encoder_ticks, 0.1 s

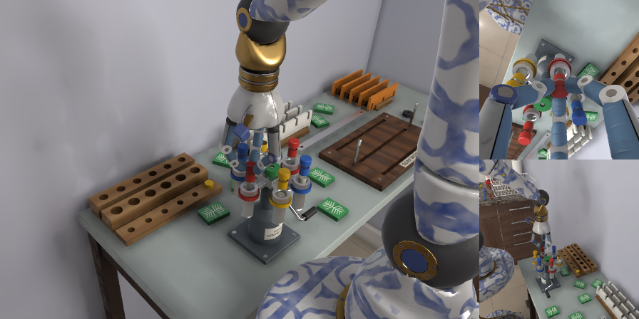R joints -1 1 -9 128 0 50 -7, 374 -44 221, 0 -1 -100, 100 -1 0, 14, tips 0 -14 145, 14 8 146, -13 7 146. Torso joints 534. Base. Camera -12 408 653, 55 -60 -58, -71 -70 5
2034,2063,1945,3507,2046,2620,1970,14,0,-14,145,14,8,146,-13,7,146,534,0,0,2048

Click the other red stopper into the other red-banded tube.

2034,2063,1945,3507,2046,2620,1970,0,0,-2,139,-2,-1,136,4,-2,136,534,0,0,2048
